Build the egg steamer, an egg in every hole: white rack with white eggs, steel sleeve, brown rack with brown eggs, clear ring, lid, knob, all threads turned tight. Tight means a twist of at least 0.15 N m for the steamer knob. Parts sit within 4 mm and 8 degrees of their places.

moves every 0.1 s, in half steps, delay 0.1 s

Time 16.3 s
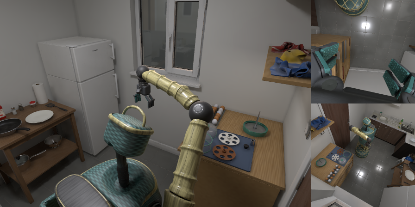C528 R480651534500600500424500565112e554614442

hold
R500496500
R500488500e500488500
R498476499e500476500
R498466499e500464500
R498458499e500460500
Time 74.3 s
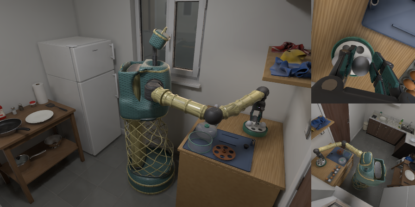C528 R699699562502600501413501548044e592658506

R500518503
R499506504
hold
hold
R499512502
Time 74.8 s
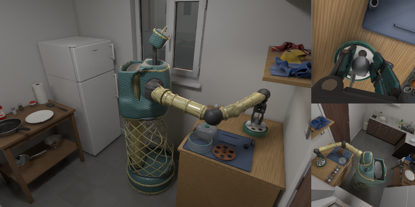C528 R699702562502600500413502550044e592659506

R499528502
R499548502
R499556502
R499552502
R499538502
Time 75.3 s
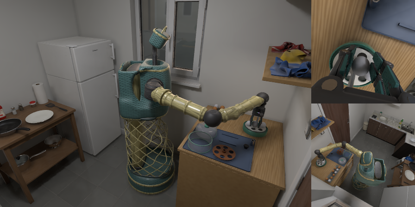C528 R699713562502600500413502550044e592664506

R499526502
R499516502500500500510
R500508500
hold
hold
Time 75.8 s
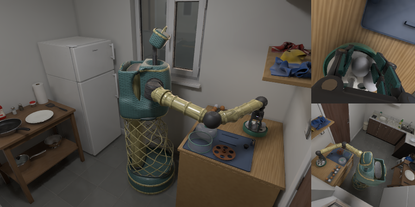C528 R699719562502600500413501550054e592665506

hold
hold
R499486502
R499470502e498496499
R498444503500498500500
R491426509500492500500
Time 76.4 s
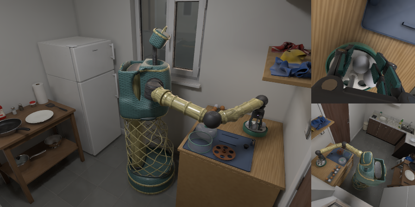C528 R699712562502600500413502549054e592664506

R471418524500466500500
R448430544500436500500
R431464557500416500500e487492484
R428496562499406502500e486508485
R424516564499402502500e486510485
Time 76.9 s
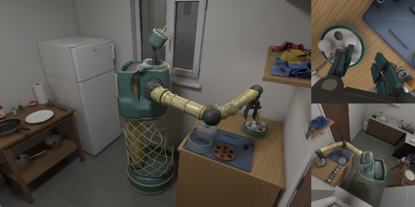C528 R685699573502600501400502492054e589658502

R423516566500402503500e491510491
R423518566500402503500
R424518567500402503500
R423522566499402502500e498512499
R423520566500402500500e502516504
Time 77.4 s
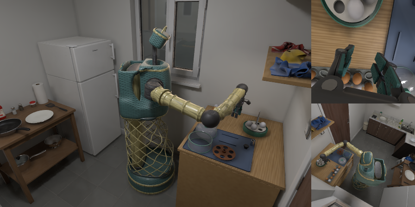C528 R665703591500600501445501416054e587660500

R424518564499404502500e505510506
R425518565499404502494e507508507
R424520567502402501500e509510511
R424520567502402501500e513510516
R425516565500402500500e516508519
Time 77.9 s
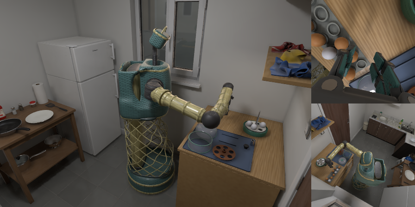C528 R643709610500600500541500409048e589663502

R427516563500406500500e518510523
R433516558499416502500e518514523
R442514548499428502500
R459510535502448501500
R475506522502468501500
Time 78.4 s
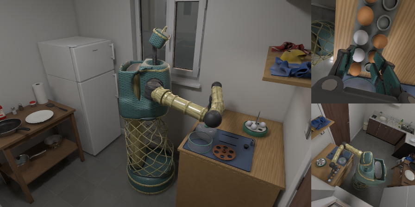C528 R629712622500600500587500451048e593664508

R489502509502486501500
R498500503
R500500500500500500500
hold
R500502503
R502514501
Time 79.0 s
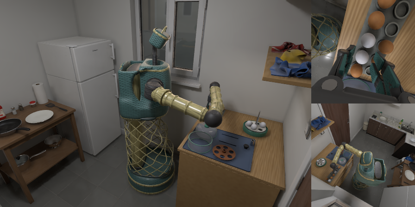C528 R628713623500600500590500456048e594664508

R502530497
R502548497e494532498
R501558498
R500550500
R500530500
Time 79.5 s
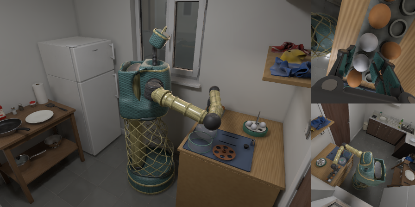C528 R628726623500600500590500456048e593671508

R499514502
hold
hold
hold
R500498500500500500493
hold
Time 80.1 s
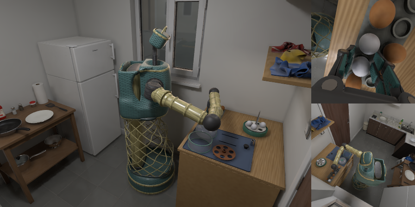C528 R628727623500600500590500456048e592672508

hold
hold
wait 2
R500486500
R500468500
R504438501e506472502
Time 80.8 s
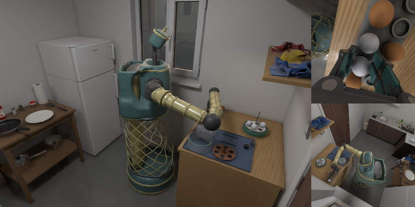C528 R628723623500600500590500456044e593670508

R514416498500496500500e508460503
R542412485499488502500e508454503
R575424472499480502500e506456502
R603454464498472499500e507470505
R618482460498468499500e509484509
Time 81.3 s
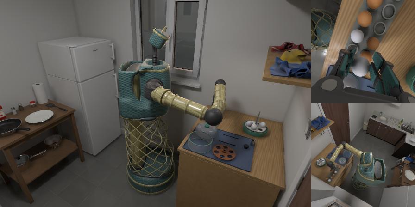C528 R643704617499600500595501470044e594660508

R623494456498468499500e511490512
R624496455498466496500e513494516
R623498456498466496500e517492521
R623500456498466496500e519492525
R623498456498466496500e521488529
